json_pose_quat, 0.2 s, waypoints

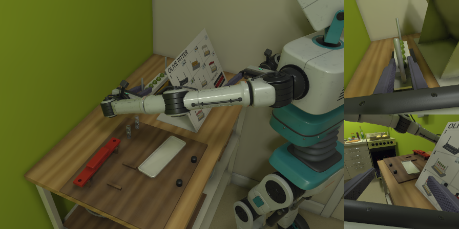R 274 145 156, -17 97 -16, 97 13 -21, 128. L 583 401 89, 45 -86 -26, -89 -46 -1, 29. Base. Camera -406 949 885, 63 -44 -64, -56 -83 2
{"right": {"position": [0.274, 0.145, 0.156], "rotation": [0.537, -0.550, -0.526, -0.363], "gripper": 0.128}, "left": {"position": [0.583, 0.401, 0.089], "rotation": [0.312, 0.676, -0.412, 0.524], "gripper": 0.029}, "base": [0.000, 0.000, 0.000]}

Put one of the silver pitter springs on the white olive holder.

{"right": {"position": [0.275, 0.146, 0.157], "rotation": [0.534, -0.551, -0.530, -0.361]}, "left": {"position": [0.583, 0.402, 0.151], "rotation": [0.313, 0.678, -0.413, 0.521]}}
